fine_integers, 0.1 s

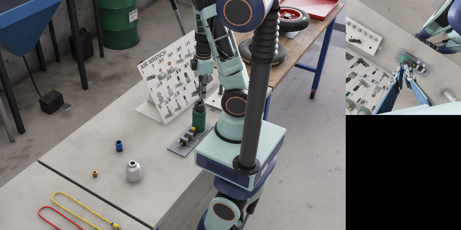R 282 -194 1017, 0 0 -100, -72 69 0, 6. Base. Camera -408 1020 2029, 44 -64 -63, -83 -56 -1
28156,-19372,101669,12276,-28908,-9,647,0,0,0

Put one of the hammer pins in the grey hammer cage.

28238,-19316,101069,12281,-28912,-5,0,-1,-2,0
